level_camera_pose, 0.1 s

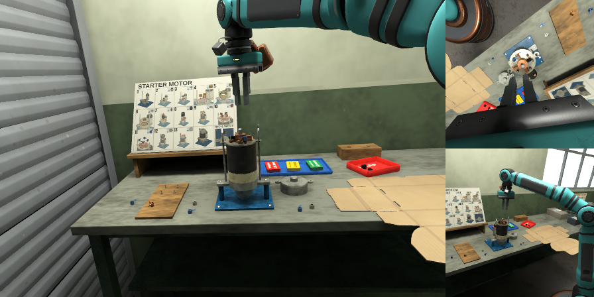R 47 80 734, 1 100 -1, -91 1 41, 15. Camera 385, -2 28 96, 100 8 0
R512520434501600499409501541015

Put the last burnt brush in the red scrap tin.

R508520434500600500401500489015
